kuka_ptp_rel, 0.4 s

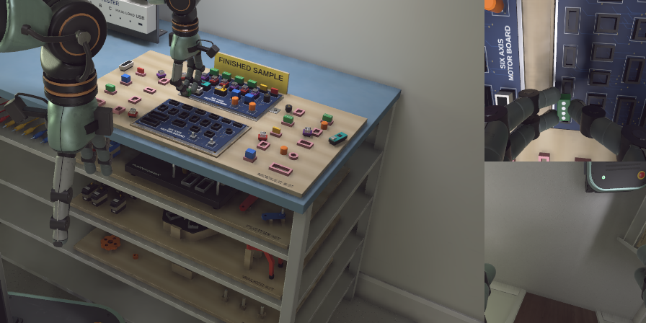R joints -24 88 132 71 -74 -46, 328 -370 1069, 0 0 -100, 0 100 0, 126, tips 0 -75 146, 12 74 147, -12 74 147. L joints -19 23 106 19 -86 75, 325 354 857, 2 6 -100, -37 -93 -6, 6, tips 0 11 145, 12 -12 146, -12 -12 146. Torso joints 877. Base. Camera 586 -1018 1584, -7 83 -55, 99 13 6

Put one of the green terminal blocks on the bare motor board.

R: PTP_REL {A1 0.28, A2 -0.65, A3 -0.18, A4 -0.16, A5 -0.54, A6 -0.38}
L: PTP_REL {A1 0.93, A2 -2.04, A3 -3.30, A4 -1.79, A5 2.08, A6 -1.51}
L: GRIP(0.0)
